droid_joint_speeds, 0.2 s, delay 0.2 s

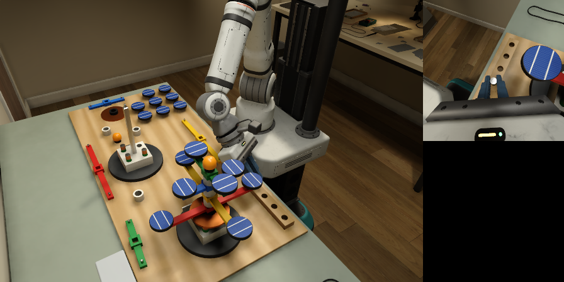R joints -35 11 128 50 50 59, 307 336 904, -29 51 -81, 87 50 0, 13. Torso joints 384. Camera 708 792 1508, -39 -67 -63, -87 50 0

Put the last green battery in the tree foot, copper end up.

[0.06, -0.19, -0.04, -0.12, 0.15, 0.19, 1.00, 0.000]
